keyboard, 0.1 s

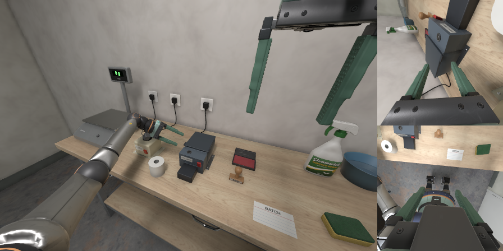R 141 73 183, 0 100 0, 91 0 -42, 80. L -53 392 572, 86 51 6, -51 86 -6, 57. Camera 509, 0 48 88, 100 0 0

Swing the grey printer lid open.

L> d7 f5 x17
